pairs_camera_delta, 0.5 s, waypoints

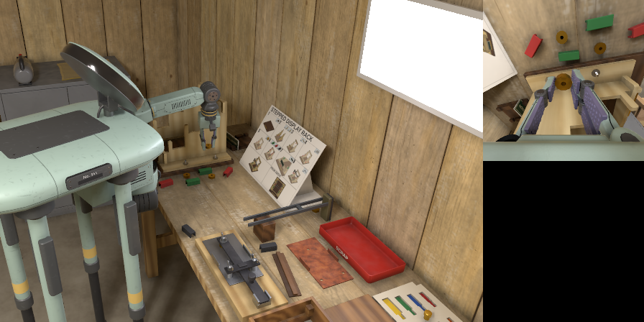R -141 -73 2018, -7 80 59, -97 9 -24, 28. Base. Camera 1051, 4 -88 -48

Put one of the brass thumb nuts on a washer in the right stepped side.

position x=+26 y=-5 z=+74 rotation rx=+0.4 ry=+1.5 rz=+1.1 grip=-10 | base forward=+0 left=+0 turn_left=+0.0
